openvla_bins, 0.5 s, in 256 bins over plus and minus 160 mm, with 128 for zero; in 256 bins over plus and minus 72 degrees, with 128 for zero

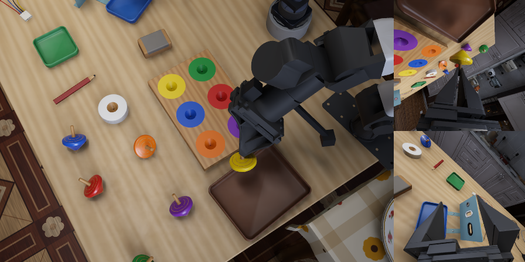R -187 -363 866, -67 72 18, -69 -51 -52, 75. L 87 35 713, -64 53 56, -15 63 -76, 6. Camera 813, -1 -35 -94

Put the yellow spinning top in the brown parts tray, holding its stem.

128 128 128 128 128 128 255 162 155 163 121 138 126 0
